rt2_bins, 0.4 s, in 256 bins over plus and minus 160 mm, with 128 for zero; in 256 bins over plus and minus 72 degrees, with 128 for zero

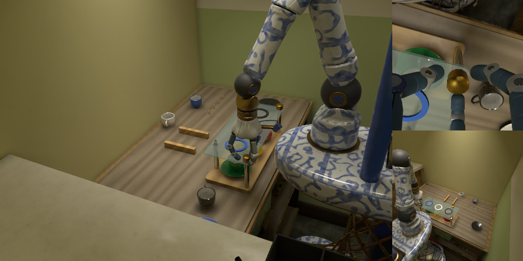R 292 158 162, 0 0 -100, 25 97 0, 37, tips 0 -27 147, 23 13 146, -23 14 147. Base. Camera -21 1014 839, 42 -74 -53, -89 -46 -7

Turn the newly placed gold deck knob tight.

0 128 128 128 128 128 219 189 128 128 128 128 128 128 128 128 128 128 128 128
